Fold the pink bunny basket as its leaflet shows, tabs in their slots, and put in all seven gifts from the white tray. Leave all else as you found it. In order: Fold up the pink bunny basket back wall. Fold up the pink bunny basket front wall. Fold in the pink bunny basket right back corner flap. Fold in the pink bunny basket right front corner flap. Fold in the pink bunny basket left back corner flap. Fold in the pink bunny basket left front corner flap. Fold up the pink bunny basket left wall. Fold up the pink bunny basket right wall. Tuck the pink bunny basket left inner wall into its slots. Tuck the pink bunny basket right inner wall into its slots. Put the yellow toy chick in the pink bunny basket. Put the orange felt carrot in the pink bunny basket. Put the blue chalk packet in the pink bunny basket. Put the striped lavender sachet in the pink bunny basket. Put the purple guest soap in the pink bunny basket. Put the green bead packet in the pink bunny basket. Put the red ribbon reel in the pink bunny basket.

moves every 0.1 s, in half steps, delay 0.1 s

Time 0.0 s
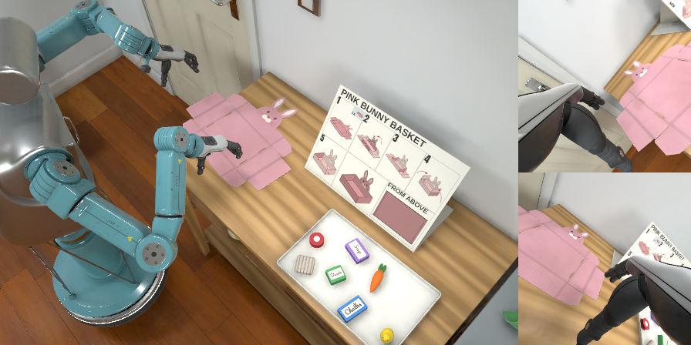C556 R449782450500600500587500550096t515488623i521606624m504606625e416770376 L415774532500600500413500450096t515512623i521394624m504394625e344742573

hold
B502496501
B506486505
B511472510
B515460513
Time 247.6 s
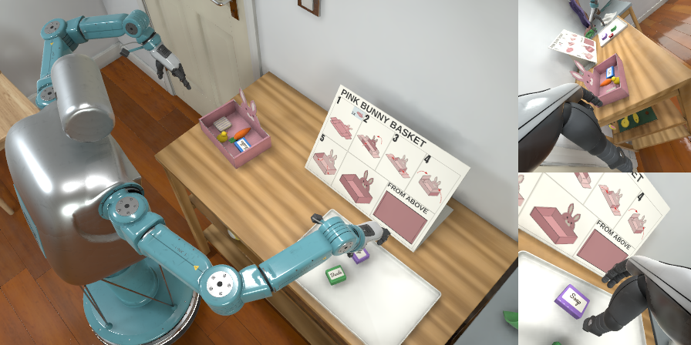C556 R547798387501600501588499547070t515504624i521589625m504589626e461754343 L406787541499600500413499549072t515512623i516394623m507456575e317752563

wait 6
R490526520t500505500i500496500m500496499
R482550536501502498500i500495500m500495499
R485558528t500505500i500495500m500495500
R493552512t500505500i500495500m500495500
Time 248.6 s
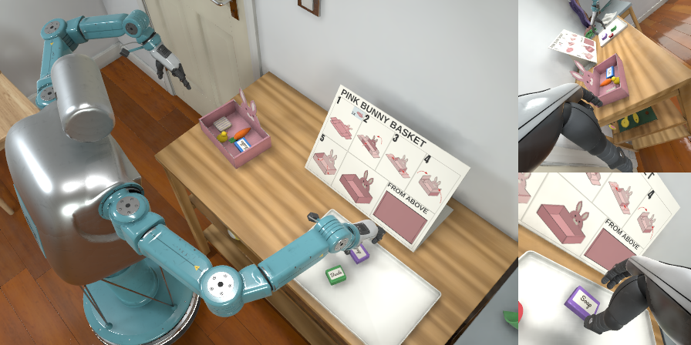C556 R544805392502600501589498546062t515508624i521585625m504585625e460755343 L406788541499600500413499549072t515512623i516394623m507456575e317752563

R497544503t500505500i500495500m500495500
R500536500t500505500i500495500m500495500
R500528500t500504500i500495500m500495500
R500520500t500504500i500495500m500495500
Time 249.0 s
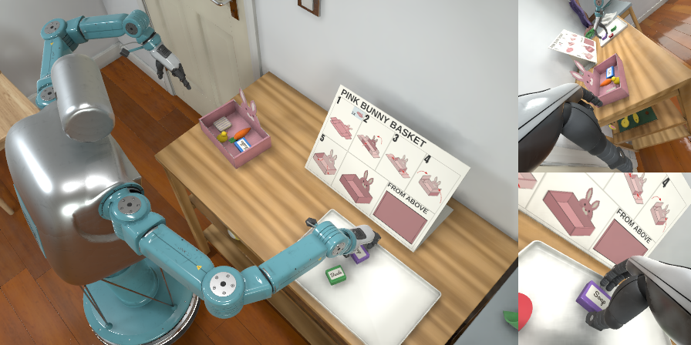C556 R544813392502600501589498546051t515514624i521580625m504580625e460757343 L406787541499600500413499549072t515512623i516394623m507456575e317752563

R500510500t500504500i500495500m500495500
Rt500504500i500495500m500495500
R500500500t500504500i500495500m500495500
Rt500504500i500495500m500495500
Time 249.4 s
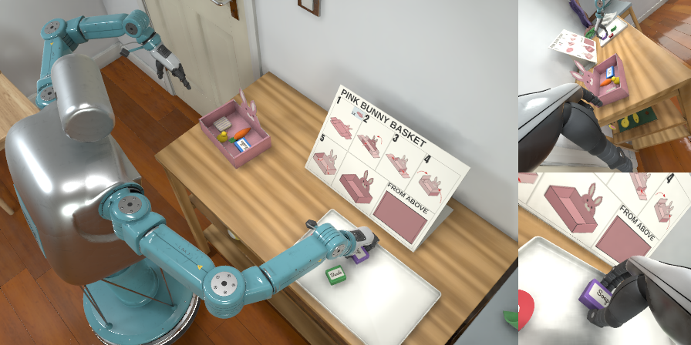C556 R544815392502600501589498546041t515518624i521574625m505574625e461757344 L406787541499600500413499549072t515512623i516394623m507456575e317752563

Rt500501500i500499500m499500500
Rt500505499i500497499m500499499
Rt501511498i500494499m500498499
Rt501514498i500492498m500496499
hold
R500496500t501513498i499491498m500495499
R500488500
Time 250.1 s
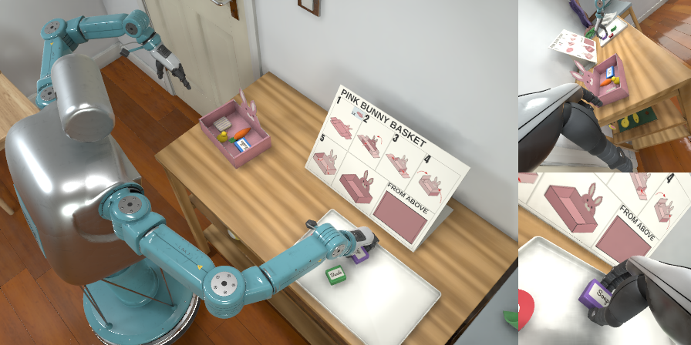C556 R544815392502600501589498546037t515520624i521572625m504572625e461757344 L406787541499600500413499549072t515512623i516394623m507456575e317752563

R500468500m500495499
R497440501499500502500
R483426517
R456434547499498502500
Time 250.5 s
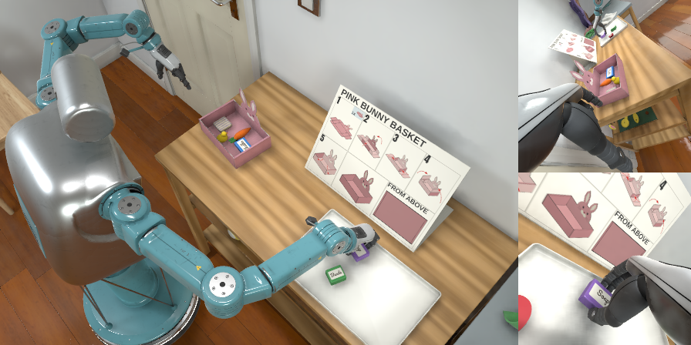C556 R544809392502600501589498546037t515520624i521572625m504572625e460756343 L406787541499600500413499549072t515512623i516394623m507456575e317752563

R431452574500496500500
R416470590500496500500
R408480597500496500500
R406482599502494501500e512492513
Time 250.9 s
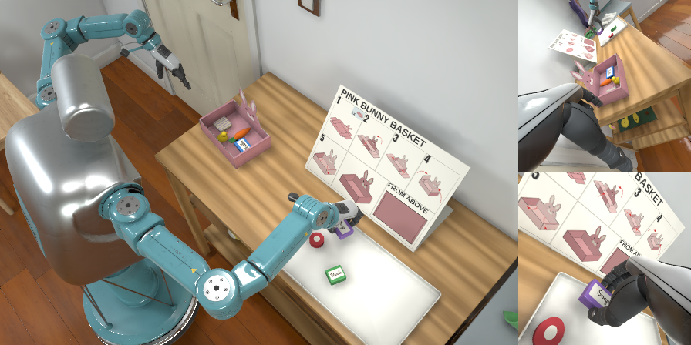C556 R531798406501600501588498547037t515520624i521572625m504572625e459754341 L406787541499600500413499549072t515512623i516394623m507456575e317752563

R406484599501494503500
R406484599499496502500
R406488599499496502500
R406490599500496500500t500513498
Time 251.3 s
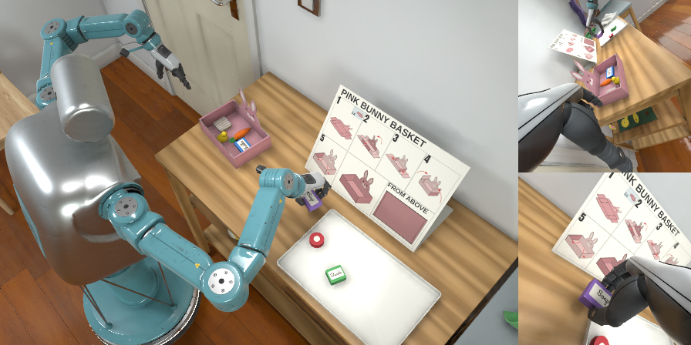C556 R511794427501600501586498550037t515520624i521572625m504572625e463753346 L406787540499600500413499549072t515512623i516394623m507456575e317751563

R406492599502494501500
R405494600e542492585
R406496599499496502500
R408496599499494502500
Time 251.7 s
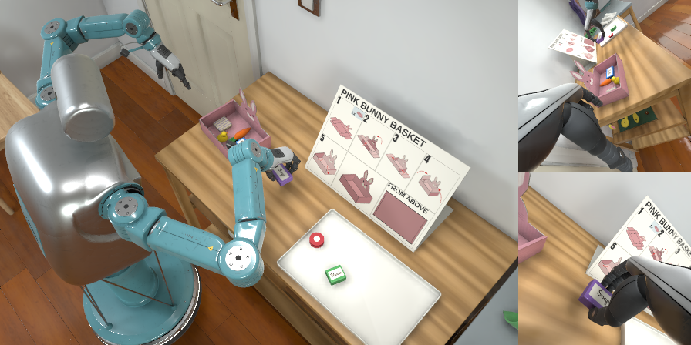C556 R491793448501600501585498553037t515519624i521572625m504572625e472753361 L406787540499600500413499549072t515512623i516394623m507456575e317751563

R407500601
R411504603500496500500e519496634
R421514609500494500500e505496635
R437528613500494500500e492508632
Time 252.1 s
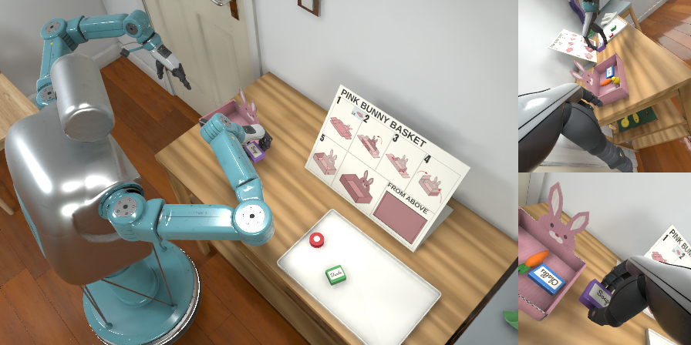C556 R471793470501600501583499556037t515519624i521572625m504572625e478752387 L406788541499600500413499549072t515512623i516394623m507456575e317751563

R457532595502496501500e485514604
R479520550
R495506513
hold
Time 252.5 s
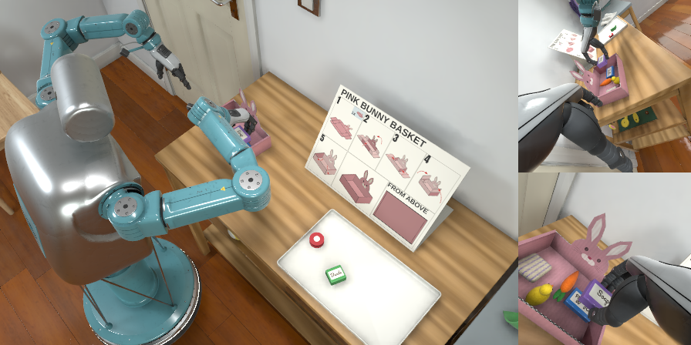C556 R462798488501600501581499558037t515519624i521572625m504572625e476754408 L406788541499600500413499549072t515512623i516394623m507456575e317751563

hold
hold
hold
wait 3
Rt499513498
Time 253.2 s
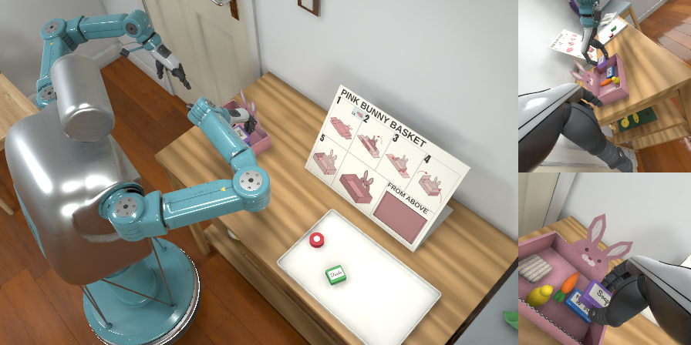C556 R462798488501600501581499558037t515519624i521572625m504572625e476754408 L406787541499600500413499549072t515512623i516394623m507456575e317751563

hold
hold
hold
hold
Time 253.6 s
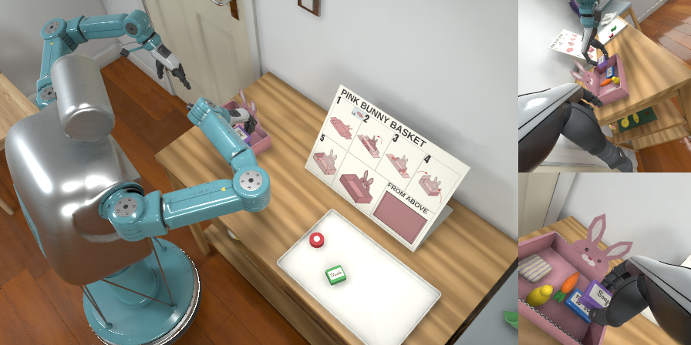C556 R462798488501600501581499558037t513519624i520571625m504572625e476754408 L406787541499600500413499549072t515512623i516394623m507456575e317751563

hold
Rt502514498i500492499
R502504501
R508526507
R511548511499500497500
R508560507
